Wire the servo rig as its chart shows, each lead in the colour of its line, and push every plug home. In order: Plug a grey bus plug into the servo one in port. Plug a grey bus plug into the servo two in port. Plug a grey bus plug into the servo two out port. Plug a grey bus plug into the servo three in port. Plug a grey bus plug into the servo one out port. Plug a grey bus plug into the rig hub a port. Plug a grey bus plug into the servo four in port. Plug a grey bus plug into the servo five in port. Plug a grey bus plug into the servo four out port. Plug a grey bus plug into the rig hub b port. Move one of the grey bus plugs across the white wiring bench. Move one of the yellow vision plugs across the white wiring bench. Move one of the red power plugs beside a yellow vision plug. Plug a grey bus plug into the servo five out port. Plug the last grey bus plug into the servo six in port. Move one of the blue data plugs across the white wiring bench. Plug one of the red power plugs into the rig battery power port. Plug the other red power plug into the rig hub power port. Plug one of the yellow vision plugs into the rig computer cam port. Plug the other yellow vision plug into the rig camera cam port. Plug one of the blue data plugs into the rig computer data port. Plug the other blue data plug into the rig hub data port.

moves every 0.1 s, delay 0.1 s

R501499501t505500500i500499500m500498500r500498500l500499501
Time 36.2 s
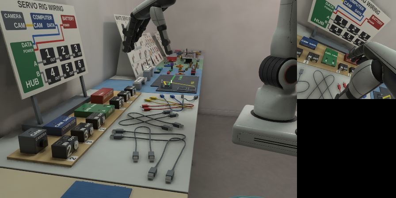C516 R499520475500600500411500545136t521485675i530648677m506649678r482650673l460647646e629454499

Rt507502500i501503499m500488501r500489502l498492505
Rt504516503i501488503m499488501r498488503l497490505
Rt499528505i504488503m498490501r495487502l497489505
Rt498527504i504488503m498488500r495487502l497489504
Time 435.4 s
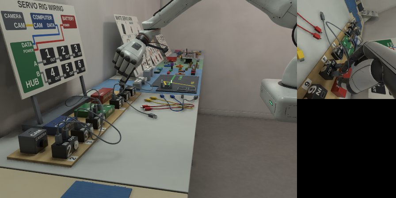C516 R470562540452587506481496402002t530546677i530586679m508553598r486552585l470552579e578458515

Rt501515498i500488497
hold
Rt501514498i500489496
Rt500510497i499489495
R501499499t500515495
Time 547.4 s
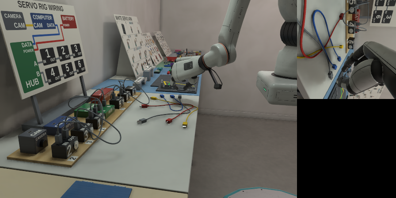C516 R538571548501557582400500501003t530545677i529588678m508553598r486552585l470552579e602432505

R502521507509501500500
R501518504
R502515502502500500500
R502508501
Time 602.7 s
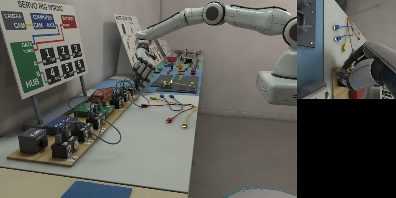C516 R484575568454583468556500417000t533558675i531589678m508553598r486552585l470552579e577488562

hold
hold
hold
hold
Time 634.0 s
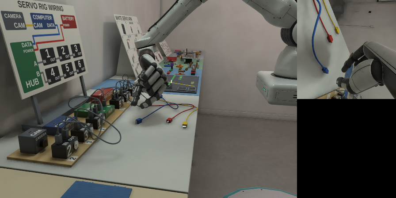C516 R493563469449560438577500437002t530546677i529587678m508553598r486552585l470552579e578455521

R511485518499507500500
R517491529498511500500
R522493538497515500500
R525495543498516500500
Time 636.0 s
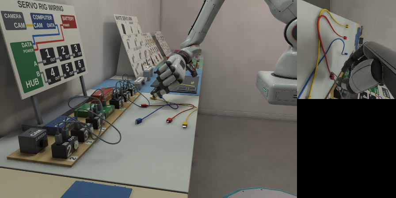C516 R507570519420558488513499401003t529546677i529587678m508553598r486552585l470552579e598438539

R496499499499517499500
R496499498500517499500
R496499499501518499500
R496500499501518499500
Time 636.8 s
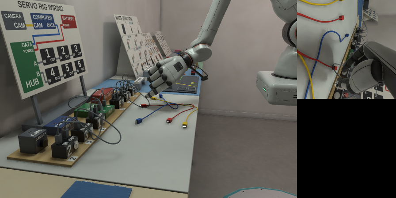C516 R501572521426562525468500405003t529546677i529587678m508553598r486552585l470552579e599435528

R492510503
R497504501500500501500
hold
hold
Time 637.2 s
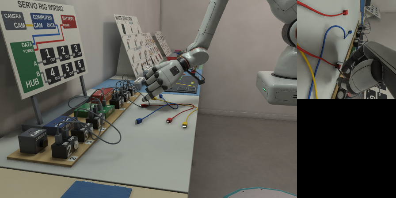C516 R498575522425561526467500406003t529546677i529587678m508553598r486552585l470552579e596437528

Rt497502500i500498500
Rt499517495i501492497
Rt500517495i501492497
Rt502516495i500492497
Rt502512497i500492497
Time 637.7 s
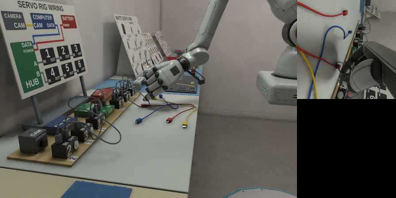C516 R498575522425561526467500406000t528558674i530580675m508553598r486552585l470552579e596437528

hold
Rt502513496
Rt502515495i499492497
hold
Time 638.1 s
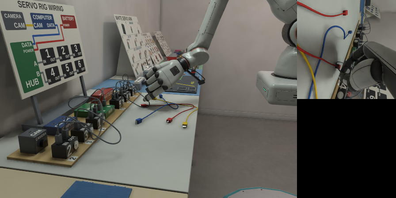C516 R498575522425561526467500406000t529561674i531583676m508553598r486552585l470552579e596437528

Ri499492497
Rt502515494i499492497
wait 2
R501492499500499500500i499492497
R499485497500498500500
R495485491499495499500
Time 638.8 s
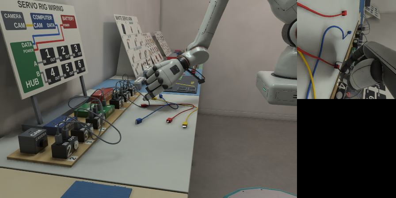C516 R498572521425561525469500405000t529562674i531584676m508553598r486552585l470552579e598436528

R491489485499492499500
R489490481499490499500
R488489480499489498500
R491491483500490498500
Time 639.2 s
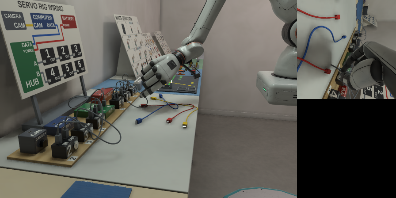C516 R494568513424563515480500402000t529562674i531584676m508553598r486552585l470552579e598435527

R494493488500492499500
R497496494
hold
hold
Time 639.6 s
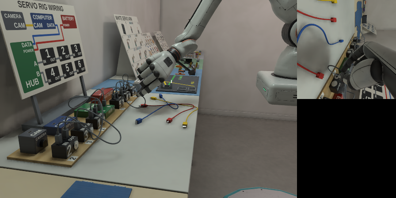C516 R491566509424564509489500401000t529562674i531584676m508553598r486552585l470552579e598435526

R501499500
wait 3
R502499499
hold
hold
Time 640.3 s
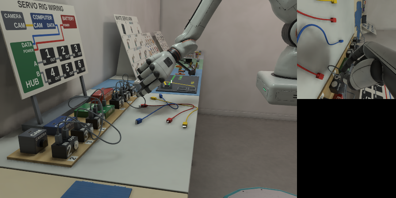C516 R491566508424564508489500401000t529562674i531584676m508553598r486552585l470552579e598436526

hold
R501499500t501488502i499500501
hold
Rt501488503i499501501
Rt500491502i500503502
Ri500502501
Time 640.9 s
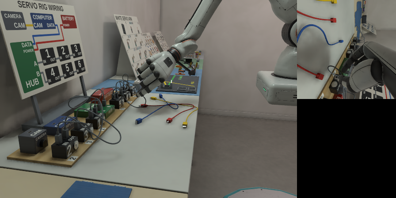C516 R491566508424564508489500401000t530551676i530584677m508553598r486552585l470552579e598436526

Rt500497500
hold
hold
hold
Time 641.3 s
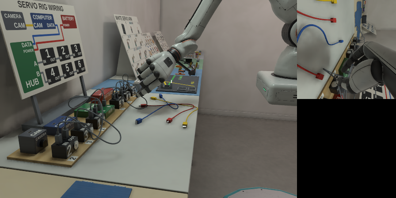C516 R491566508424564508489500401002t529546677i530586678m508553598r486552585l470552579e598436526

R512496500
R522493499500499500500
R524495503500495502500
R520502509501492503500
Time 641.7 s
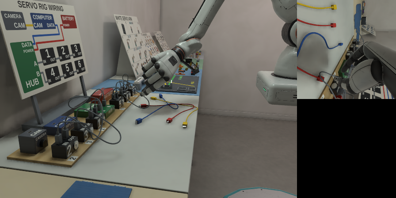C516 R497565508423564507491500400002t529546677i530586678m508553598r486552585l470552579e601433526

R518508516500488503500
R517511519500486504500
R515511520500486504500
R514511518500486504500
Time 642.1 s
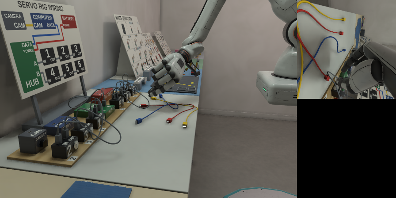C516 R505568515419558491511501401002t530546677i530586678m508553598r486552585l470552579e599437535

R510508514499489503500
R507506509499493501500
hold
R501500501
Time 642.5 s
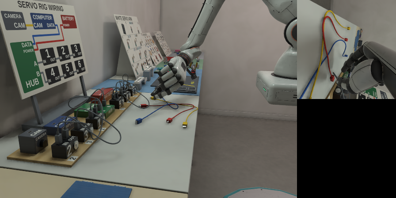C516 R508571519419556481523500403002t530546677i530586678m508553598r486552585l470552579e596441541

hold
hold
R499502507500500502500
R496504513499500504500
R494506515499499505500
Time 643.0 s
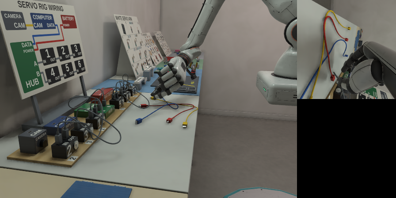C516 R508571520419555481523501403002t530546677i530586678m508553598r486552585l470552579e595442542

R493507514499499504500
R493510507500500503500
R493512500
R493509493
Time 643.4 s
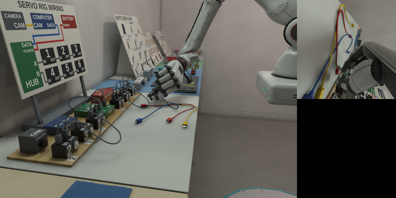C516 R504576525416550480524501403002t530546677i530586678m508553598r486552585l470552579e590449547

R493505489
R494503485500500500500
R496503484
R496504487
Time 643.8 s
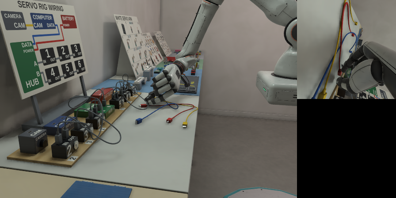C516 R500579519416550480524501403002t530546677i530586678m508553598r486552585l470552579e588450544

R496505491
R497503495
hold
hold
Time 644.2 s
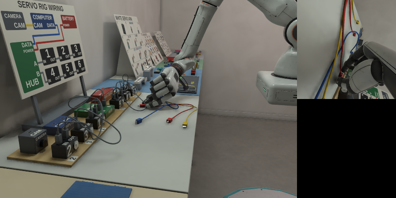C516 R499580516416550480524501403002t530546677i530586678m508553598r486552585l470552579e586451543

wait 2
R501500500
hold
R501501500
R501502500i500501500
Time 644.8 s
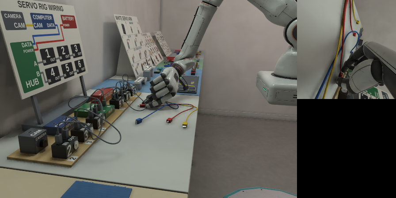C516 R499580516416550480524501403002t530546677i530586678m508553598r486552585l470552579e586452543

R501499500i499501500
Ri500502501
Rt501499500
Ri501500500
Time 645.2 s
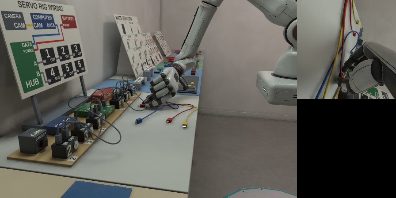C516 R499580516416550480524501403003t530545677i530586678m508553598r486552585l470552579e586452543

hold
Rt501500500
Ri500499499
R501499500t501501500i500498499
R501498500
R497497499500504500500i500500501
R494498498500507500500
R497499499500505500500t499500500
R500499500
